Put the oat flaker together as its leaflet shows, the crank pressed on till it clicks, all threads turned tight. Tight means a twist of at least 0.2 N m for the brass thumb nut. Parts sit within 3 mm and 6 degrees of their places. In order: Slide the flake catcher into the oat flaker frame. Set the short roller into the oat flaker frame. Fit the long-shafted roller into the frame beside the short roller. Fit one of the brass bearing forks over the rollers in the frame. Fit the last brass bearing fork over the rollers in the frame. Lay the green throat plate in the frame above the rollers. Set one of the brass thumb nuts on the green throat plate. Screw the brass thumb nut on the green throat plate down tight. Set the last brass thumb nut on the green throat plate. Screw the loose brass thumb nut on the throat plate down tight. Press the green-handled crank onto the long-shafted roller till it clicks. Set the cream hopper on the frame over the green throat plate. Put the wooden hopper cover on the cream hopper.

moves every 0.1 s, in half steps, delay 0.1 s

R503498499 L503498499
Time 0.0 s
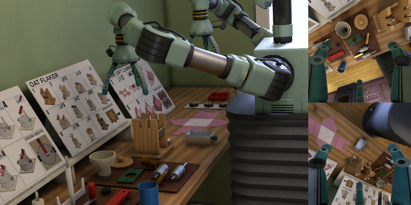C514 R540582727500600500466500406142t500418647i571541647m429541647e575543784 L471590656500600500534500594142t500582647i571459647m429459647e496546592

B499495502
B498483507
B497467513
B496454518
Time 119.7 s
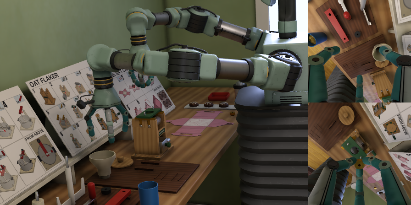C514 R480599710500600500492500600019t500483646i514508646m484509646e539547750 L453618627500600501406500534105t500561647i553470646m448470646e514562591

R504522464500398500500
R503526466500398500500
R503528470500398500500e485528477
R504532473498400499500e485528480
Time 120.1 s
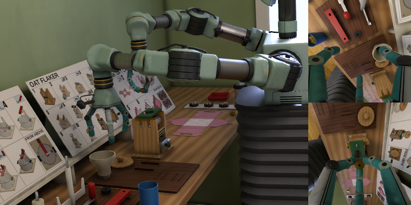C514 R480603704500600501437499578019t500483646i514508646m484509646e537549745 L453618627500600501406500534105t500561647i553470646m448470646e514562591

R504538478498414499500e485534486
R504544482500432500500e486534487
R504542487500456500500i487494494m514492493e490530488
R504532491t500506497i492496496m510495495
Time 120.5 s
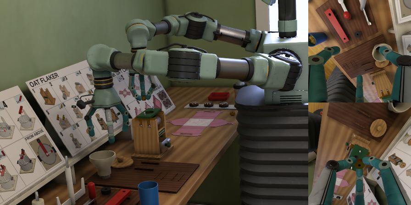C514 R480610700500600500408500540019t500483646i514508646m484509646e535553744 L453618627500600501406500534105t500561647i553470646m448470646e514562591

R504520497
R504508500499498502500
R505500503i491496496
hold
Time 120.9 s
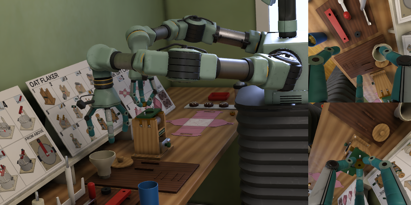C514 R480614699500600500406500534020t500482646i515508646m484510646e535555745 L453618627500600501406500534105t500561647i553470646m448470646e514562591

R505496503500500500500
hold
hold
hold
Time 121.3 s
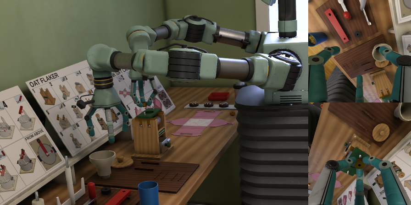C514 R480614699500600500406500534020t500482646i515508646m484510646e535555745 L453618627500600501406500534105t500561647i553470646m448470646e514562591

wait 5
R503498499
R501500498
R502504496
R503508499
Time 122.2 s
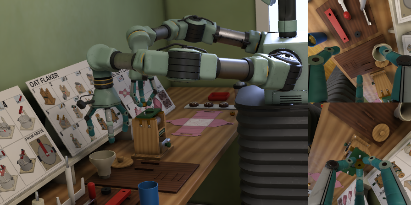C514 R480614698500600500406500534020t500482646i515508646m484510646e535555744 L453618627500600501406500534105t500561647i553470646m448470646e514562591

R503512499
R504512502
R504512502
R505512503
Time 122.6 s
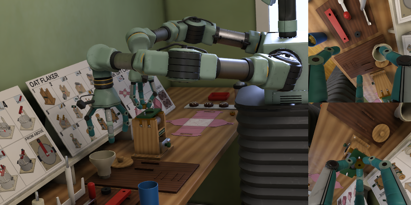C514 R480616698500600500406500534020t500482646i515508646m484510646e534556744 L453618627500600501406500534105t500561647i553470646m448470646e514562591

R505512503
R505512503
R504512502
R504512502
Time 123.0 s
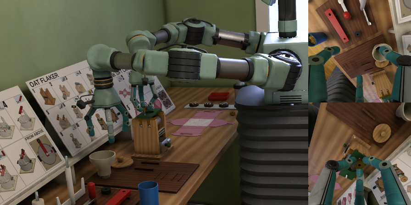C514 R480619698500600500406500534020t500482646i515508646m484510646e534558745 L453618627500600501406500534105t500561647i553470646m448470646e514562591

R504512502i491497496m510493494
R504512502
hold
hold
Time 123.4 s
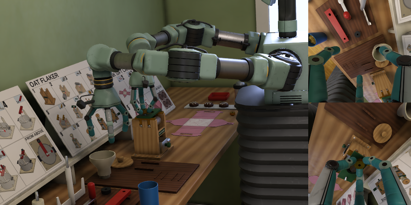C514 R480621698500600500406500534020t500482646i515509646m484509646e534559745 L453618627500600501406500534105t500561647i553470646m448470646e514562591

hold
R504500502500542500500i490496496m511493495
R504500502500586500500t500508497m512493494
R504500502500622500500i489495495
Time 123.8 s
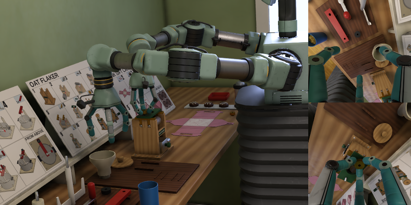C514 R480621698500600500410500543020t500483646i515509646m483509646e534559745 L453618627500600501406500534105t500561647i553470646m448470646e514562591

R504500500500632500500t500509496i488494494m514492493
R506500501499636502500t500510496i486493493m515491492
R506500501499636502500t500511495i484493492m516489491
R506500501499636502500e494520499
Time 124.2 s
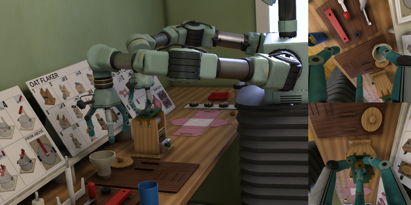C514 R480621698500600500454500589019t500483646i515508646m484510646e533560745 L453618627500600501406500534105t500561647i553470646m448470646e514562591

R506500501498636499500
R506500501498636499500
R506500501498638499500
R506500501500638500500
